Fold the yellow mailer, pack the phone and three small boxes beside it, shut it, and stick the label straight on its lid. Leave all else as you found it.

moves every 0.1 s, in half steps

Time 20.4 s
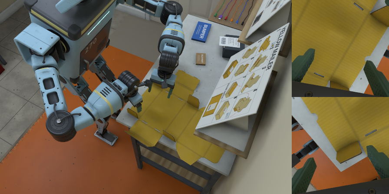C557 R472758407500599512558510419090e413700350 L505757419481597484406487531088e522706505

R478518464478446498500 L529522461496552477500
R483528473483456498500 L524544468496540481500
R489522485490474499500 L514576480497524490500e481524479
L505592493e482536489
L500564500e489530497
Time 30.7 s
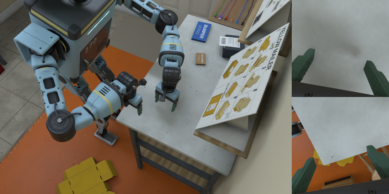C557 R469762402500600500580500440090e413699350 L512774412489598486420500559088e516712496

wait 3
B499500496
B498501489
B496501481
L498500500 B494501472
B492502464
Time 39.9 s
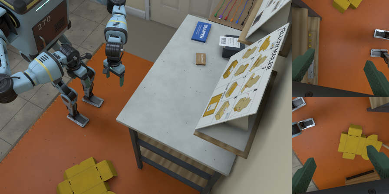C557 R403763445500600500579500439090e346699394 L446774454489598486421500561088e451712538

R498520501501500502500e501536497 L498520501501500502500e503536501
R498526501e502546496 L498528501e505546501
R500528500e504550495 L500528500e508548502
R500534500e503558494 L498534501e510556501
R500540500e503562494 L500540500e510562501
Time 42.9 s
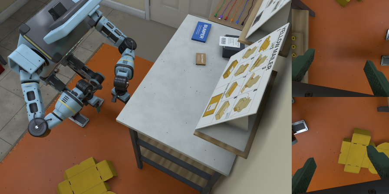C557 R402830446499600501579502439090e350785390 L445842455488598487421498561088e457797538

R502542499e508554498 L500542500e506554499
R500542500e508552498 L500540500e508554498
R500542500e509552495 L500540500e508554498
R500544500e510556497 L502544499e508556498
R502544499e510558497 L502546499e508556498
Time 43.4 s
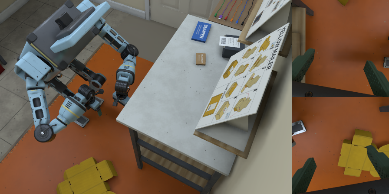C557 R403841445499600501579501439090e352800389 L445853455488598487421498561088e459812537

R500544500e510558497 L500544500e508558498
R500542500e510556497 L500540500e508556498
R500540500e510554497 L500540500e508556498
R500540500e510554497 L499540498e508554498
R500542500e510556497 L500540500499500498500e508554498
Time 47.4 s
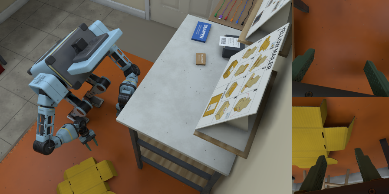C557 R381936421534581451570513570050e329849392 L446886454489598487421499561088e459857534

R443550471446452527500
R445546474446456530500
R446544476446456534500
R448542479447458536500
R451540484446460539500e519542540
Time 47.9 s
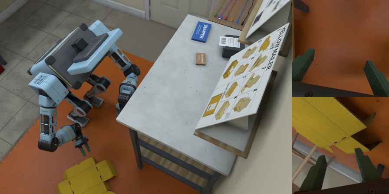C557 R368948414538563432531561573050e331858400 L446886454489598487421499561088e459857534

R457538490447464540500e526544545
R462538494448466542500
R465542495448470538500
R464546498450478529500
R470548504468488516500
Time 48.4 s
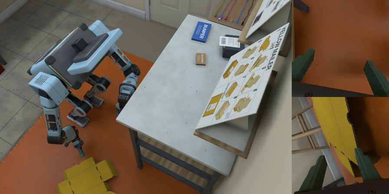C557 R357960413543537418485593534050e336872416 L446886454489598487421499561088e459856534

R477552509488496507500
R480554509
R481554511
R488536507
hold
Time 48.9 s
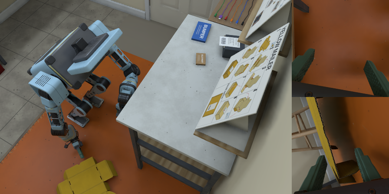C557 R353972415544536417483593532050e335879434 L446886454489598487421499561088e459856534

hold
R500500500
R501500497500500500496
R507498484
R516496468
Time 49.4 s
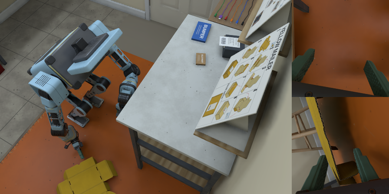C557 R354972413543536417483593532046e335879433 L446886454489598487421499561088e459856534

R521494457
R523494456
R521496457
R520494458499502498460
R513492474499502498460
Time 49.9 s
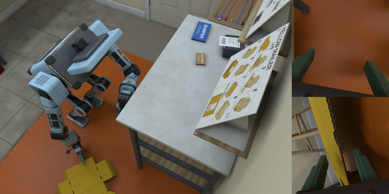C557 R360970402543535417484594532038e337877426 L446886454489598487421499561088e459856534

R505490488500500500460
R501486497500498500469
R502482499500500500500
R502482499
R502480499
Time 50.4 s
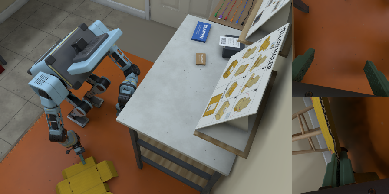C557 R360966401543535417484594531002e337874420 L446886454489598487421499561088e459856534

R501480497
R502480499
R503466498
R502450496
R501442495
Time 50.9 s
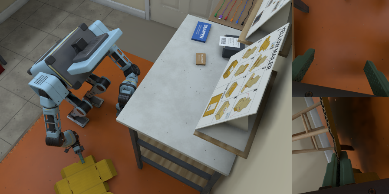C557 R360958400543536417483593532002e335869411 L446886454489598487421499561088e459856534

R501440495e475462454
R503438494500500500500e472460456
R501438495503500501500
R503438494504500502500
R501440495504498502500
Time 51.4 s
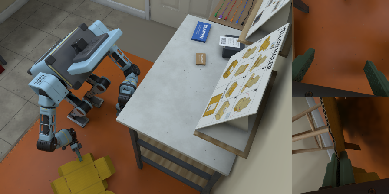C557 R361940399542540418482592535002e329857399 L446886454489598487421499561088e459856534

R501442495506498503500e471454466
R501442495506500503500e465454472
R501440495505500504500
R502440496504500502500
R502440496505500501500
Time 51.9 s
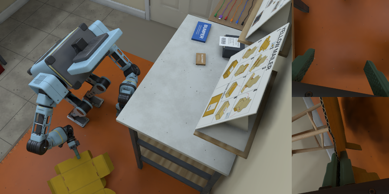C557 R361924398541547422479588542002e322844391 L446886454489598487421499561088e459856534

R502440496504500502500
R501440495504500502500
R503440494
R501440495500500500500
R502442496
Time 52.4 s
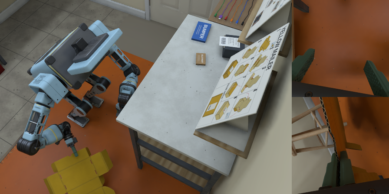C557 R362909397540550423477587545002e315831386 L446886454489598487421499561088e459856534

R501462497
hold
hold
hold
hold
R500498500 L498498501
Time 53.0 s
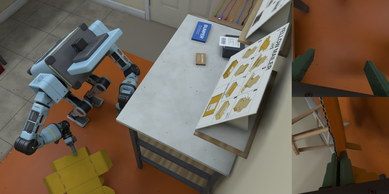C557 R362905396540550423477587544002e313828385 L446886454489598487421499561088e459856534

R500492500e496492500 L498492501e498496501
R500484500e490486503 L500486500e498490501
R500478500e487480505 L500478500e498484501
R500472500e487474505 L500472500e496476500
R500464500e487468505 L500464500e496468500
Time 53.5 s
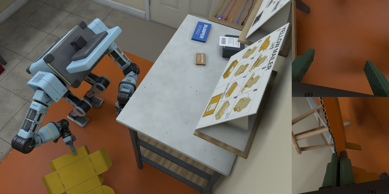C557 R362900396540550423477587544002e311824386 L445881454489598487421499561088e458853534

R500458500e485460506 L500458500499500498500e496462500
R500452500e482456506 L500452500e496456500
R500446500e482452506 L500444500e495452499
R502444499e483452507 L500444500e495450499
R502450499497500499500e485454506 L500450500e494450501
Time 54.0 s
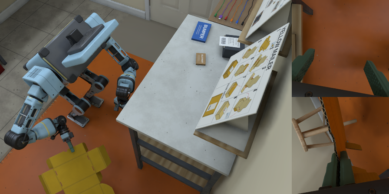C557 R362885396540550423477587544002e306812388 L445866455490598486421500561088e457841533

R499456498e490456506 L500456500e492450502
R500458500e491458508 L499458498e491450505
R500458500e491458508 L499458498e491448505
R500456500499500498500e491456508 L500458500e491448505
R502454499e490456506 L500456500e491450505
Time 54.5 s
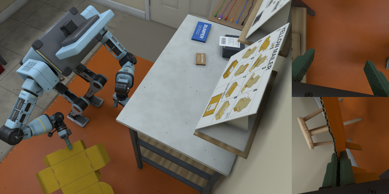C557 R362874396541549423478587544002e304800390 L445854454489598486421500561088e455827534

R502458499e491458508 L502458499e491450505
R500458500e492458507 L502456499e491448505
R500458500e492458507 L500458500e490448506
R500456500e491456508 L500458500e490450506
R500456500e491458508 L500458500e491450505
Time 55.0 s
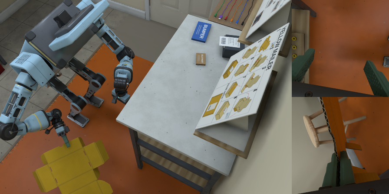C557 R362863396541549423478587544002e301788392 L446844454489598486421500561088e452813535

R500458500e492460507 L500458500e491452505
R500460500e494462506 L500462500e491452505
R502460499e494460506 L502462499e491452505
R500458500e492458507 L502458499e492452502
R500456500e492460507 L500456500e492452502
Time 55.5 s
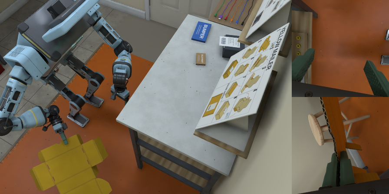C557 R362851396541549423478587544002e299778393 L446832454489598486421500561088e450800536

R500458500e494460506 L500460500e493454504
R500460500e494462506 L500462500e493456504
R500462500e494462506 L500462500e495456503
R500458500e493462504 L500458500e494456501
R502458499e493462504 L500458500e494456501
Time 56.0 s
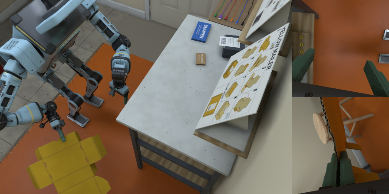C557 R363840396541549423478587544002e297767395 L446821454489598486421500561088e448787536

R500458500e493460504 L500458500e494456501
R500460500e495462503 L500460500e494456501
R500458500e495462503 L500460500e496456500
R500458500e493462504 L500458500e496458500
R500458500e493460504 L500458500e496458500
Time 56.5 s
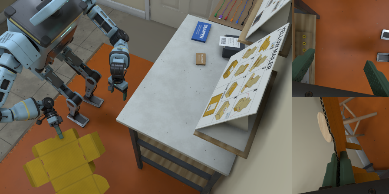C557 R363830396541549423478587544002e296756396 L446811454489598486421500561088e447776536

R500458500e495460503 L500458500e496456500
R502456499e495460503 L500458500e496456500
R500456500e493460504 L500458500e496456500
R500456500e493460504 L502456499e496456500
R500458500e493460504 L502458499e496456500
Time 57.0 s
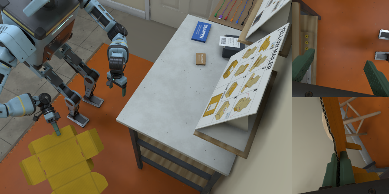C557 R363818396541549423478587544002e294746397 L446798454489598486421500561088e445764536

R500456500e493460504 L500456500e496456500
R500458500e493460504 L500458500e494456501
R500460500e494462506 L500460500e494456501
R500464500e494464506 L500464500e492456502
R498470501e495466507 L498472501e490458503
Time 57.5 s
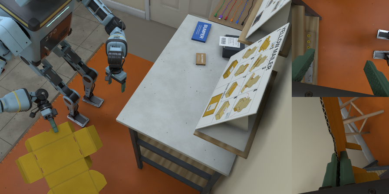C557 R363807396541549423478587544002e293735398 L446788454489598486421500561088e444752536

R500476500e495474507 L498478501e490466503
R498484501499500503500e494484506 L500486500e494480501
R498490501e495492503 L500494500e496492500
R500494500500500500500e497498502 L500496500
R500498500 L500496500
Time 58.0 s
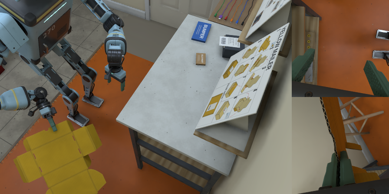C557 R362805396540550423477587544002e292731399 L446786454489598486421500561088e442747537

hold
hold
R502494499 L502494499
R503480498e491490508 L502478499e495484499
R505460497496500498500e481476516 L503458498499500498500e487464498
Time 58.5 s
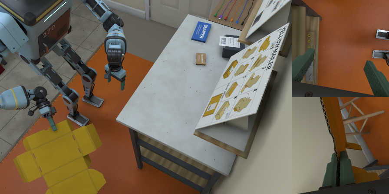C557 R363802396540550423477587544002e291731400 L446782454490598486421500561088e442746536

R503448498e480464517 L502444496e483448498
R502450499499500498500e480462517 L500450500e480448498
R498460501e481466518 L499462503e479450500
R495478503e483478519 L497482502501500502500e478464501
R495496503499500503500e489496513 L497502502e483488498
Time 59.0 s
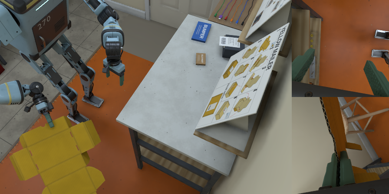C557 R363792396541549423478587544002e286722404 L446773454489598486421500561088e437733536

R497504502e494504506 L497508502501500502500
hold
hold
hold
R500498500
L503496501500498500500
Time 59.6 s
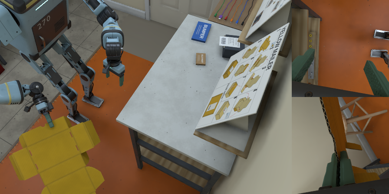C557 R362793396540550423477587544002e285723405 L445774454489598486421499561088e436733536

L505492501499496498500
L511488503498492497500e514494508
L514482504498486497500e520488511
L516476507498482497500e522486515
L518472510497480495500e527484519
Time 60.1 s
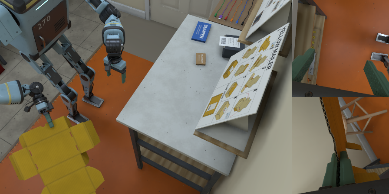C557 R362793396540550423477587544002e285723405 L448770455493598484415502553088e439731538

L520470514497476495500e532480523
L520468518498472497500e535476528
L518464522496470498500e537472532
L516466528496468498500e539470535
L513466534496464498500e539466539
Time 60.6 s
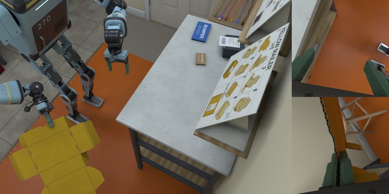C557 R362793396540550423477587544002e285723405 L454760461503598480404508526088e449725546

L510470541497462499500e539464542
L507472544498462501500e538460545
R500500500500500500500 L504476551499460503500e537458548
L499478558500458504500e535456551
L496484565501456506500e532456555
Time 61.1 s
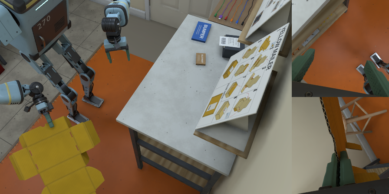C557 R362793396540550423477587544002e285722405 L455753475509598481401507488088e459715559

L494488569502456508500e528456556
L491492572503454510500e523456556
L486492575505454509500e519456556
L483496577505456509500e516458555
L483498577506456510500e514460555
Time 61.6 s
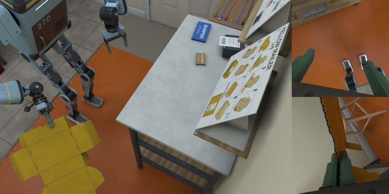C557 R362793396540550423477587544002e285722405 L452752492509599486412501452088e465703574

L480500577508456509500e508464553
L480498572508458509500e505466548
L479498568508462509500e502468543
L477502564508464509500e501476541
L480498556507468508500e499476538
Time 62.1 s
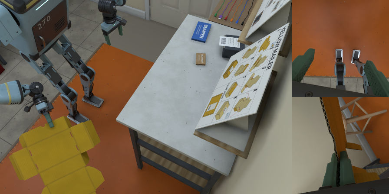C557 R362793396540550423477587544002e285722405 L446752511504600495436499423088e466694587

L480500549506472506500e498482532
L484498540506478506500e497484527
L486500531505482504500e498488520
L490500522504488502500e498492513
L494500513501492502500e499496510
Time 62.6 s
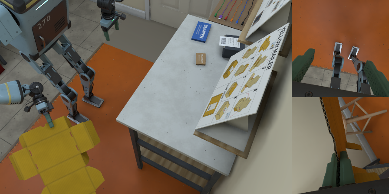C557 R362793396540550423477587544002e285722405 L442752522501600500453500412088e466691594

hold
L498500501501500502500
L500500500
hold
R498496497501502497500
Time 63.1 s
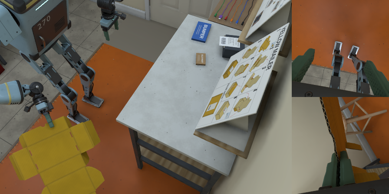C557 R362793396540550423477587544002e285722405 L441752522500600500453500412088e466691595

R492472479512512486500
R486446457527526470500
R485438451537534464500
R484446456540536465500
R487452461538538466500
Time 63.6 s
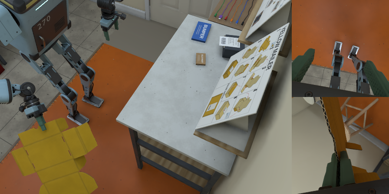C557 R358780386534562430514571569002e282704400 L441752522500600500453500412088e466691595

R490456467535540465500
R490460471533542465500
R490462471530544464500
R491462473527546463500
R494462474522548462500
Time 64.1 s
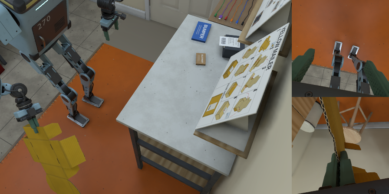C557 R356770378529572436563536569002e281685398 L441752522500600500453500412088e466691595

R495466475518548459500
R497466476517548458500
R499468478517548458500
R501470478515548459500
R502472480515548459500
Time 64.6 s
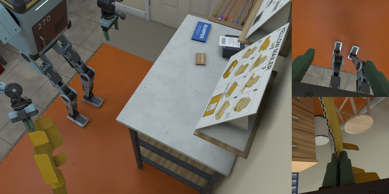C557 R356762372527572436594497535002e279676400 L441752522500600500453500412088e466691595

R503472482517546458500
R507472484516546456500
R511474487516546456500
R515476489513546455500
R517476490508544454500
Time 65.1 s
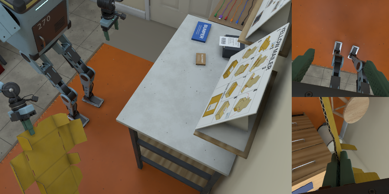C557 R358755368527570434589456490002e278675401 L441752522500600500453500412088e466691595

R521476492503542450500
R525476495499540447500
R530478499495538445500
R536480502493534444500
R543480507487530443500
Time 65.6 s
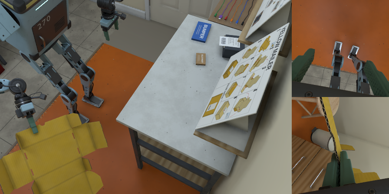C557 R366749367533553422550420467002e280683399 L441752522500600500453500412088e466691595

R546482510484524445500
R531488510489514462500
R511494503495504484500
hold
hold
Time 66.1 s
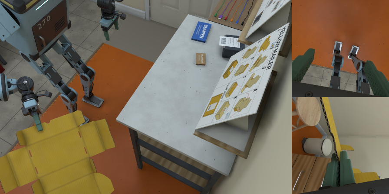C557 R371747369536540416527409469002e283693397 L441752522500600500453500412088e466690595

R520496495484500489500
R545492494467500475500
R557492506458500471500
R561490520458498471500e551596507
R572492539460492472500
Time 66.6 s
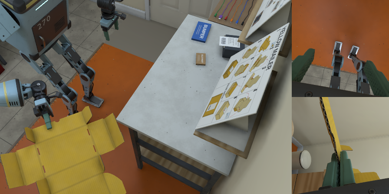C557 R382745370541510409510401494002e292712398 L441752522500600500453500412088e466690595

R583494551463488473500
R588502560473486478500
R590504563483482482500
R591508567492480491500e562552519
R587514569496478498500e561540517
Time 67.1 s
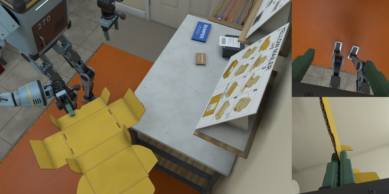C557 R406746386552483417491401514002e309732404 L441752522500600500453500412088e466690595

R587516569499478498500e558536519
R585518570500478500500
R585520570500478500500
R584520571500476500500
R582522573500476500500e559524526
